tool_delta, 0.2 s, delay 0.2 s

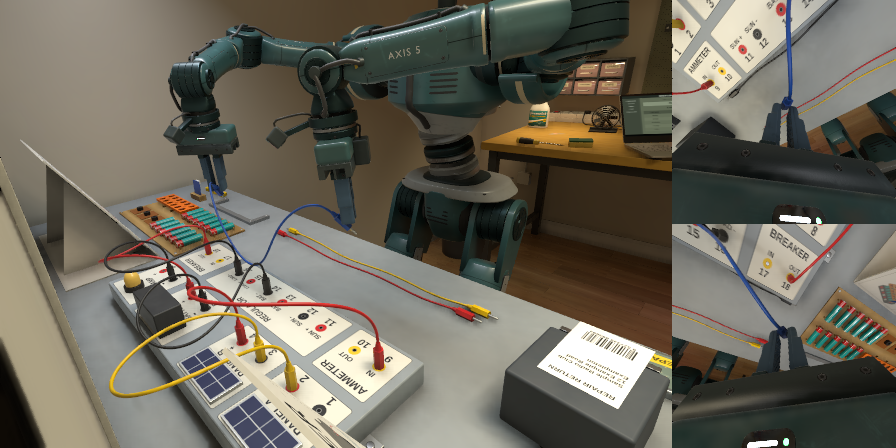R -264 222 779, -1 99 12, -100 -2 10, 12. L 4 219 557, 9 100 -1, 14 0 99, 10. Base. Camera 397, -3 39 92, 100 7 0

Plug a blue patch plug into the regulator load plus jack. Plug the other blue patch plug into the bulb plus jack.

R528524493500529521488 L550511492501528482490
